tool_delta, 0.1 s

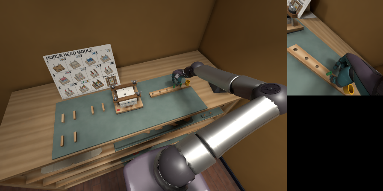R 220 666 640, -1 100 0, -42 0 91, 11, tips 15 28 125, 15 66 125, 6 44 74, -10 40 66, -21 39 59. Base. Camera 751, 0 78 62, 100 0 0

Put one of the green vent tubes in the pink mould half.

R500501504t500500500i500499500m500500500r500500500l500500500 B500500500
